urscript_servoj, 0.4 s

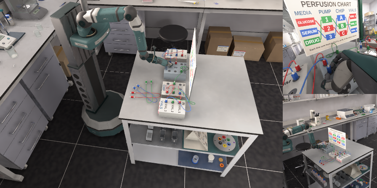R joints -15 74 99 -60 64, 663 203 76, 47 69 -56, 86 -51 10, 13, tips 18 26 106, 18 65 108, 6 43 73. Torso joints 822. Base. Camera 1009 -1028 1173, -30 58 -76, 91 41 -5
servoj([-0.2658, 1.2863, 1.7217, -1.0417, 1.1088])
rq_move(219)
set_thumb([0.018, 0.026, 0.106])
set_index([0.018, 0.065, 0.108])
set_middle([0.006, 0.043, 0.073])
set_torso([0.822])
set_base([0.000, 0.000, 0.0000])

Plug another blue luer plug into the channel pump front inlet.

servoj([-0.2595, 1.2731, 1.7466, -1.0521, 1.1094])
rq_move(149)
set_thumb([0.010, 0.006, 0.112])
set_index([0.015, 0.082, 0.112])
set_middle([0.006, 0.044, 0.073])
set_base([0.000, 0.000, 0.0003])
